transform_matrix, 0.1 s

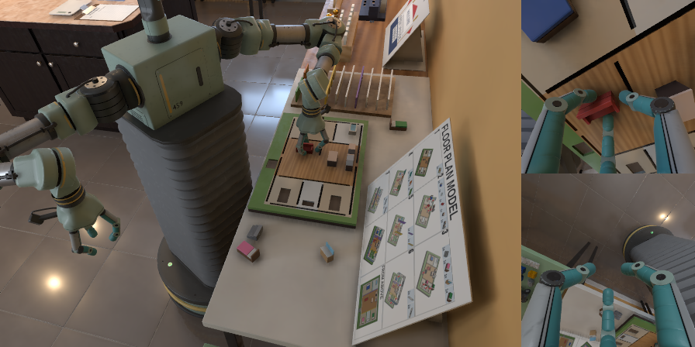R 278 -431 210, 0 1 -100, -51 86 0, 43, tips 0 -30 147, 26 15 147, -26 15 147. L 325 293 42, -2 -1 -100, 86 50 -2, 39, tips 0 27 146, 24 -13 147, -25 -14 147. Base. Camera 965 -498 928, -54 47 -70, 71 70 -8
right matrix: -0.861 -0.508 0.003 0.278 -0.508 0.861 0.005 -0.431 -0.005 0.003 -1.000 0.210; gripper: 0.043; thumb: 0.000 -0.030 0.147; index: 0.026 0.015 0.147; middle: -0.026 0.015 0.147
left matrix: -0.504 0.864 -0.018 0.325 0.864 0.503 -0.013 0.293 -0.002 -0.022 -1.000 0.042; gripper: 0.039; thumb: 0.000 0.027 0.146; index: 0.024 -0.013 0.147; middle: -0.025 -0.014 0.147
base: 0.000 0.000 0.000

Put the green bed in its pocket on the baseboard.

right gripper: 0.044
left matrix: -0.504 0.864 -0.018 0.324 0.864 0.504 -0.013 0.293 -0.002 -0.022 -1.000 0.045; gripper: 0.042; thumb: 0.000 0.030 0.147; index: 0.026 -0.015 0.147; middle: -0.026 -0.015 0.147
